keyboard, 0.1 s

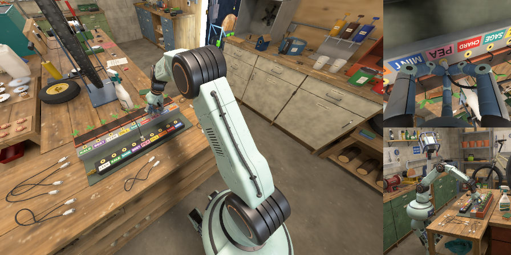R -239 541 562, -36 93 1, -93 -36 3, 8, tips 0 -13 130, 10 5 132, -10 6 132. Base. Camera 1510, 0 78 63, 100 0 0

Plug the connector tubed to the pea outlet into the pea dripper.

> f4 x8 thumb 0 1 -1 index -1 -1 -2 middle 1 -2 -2
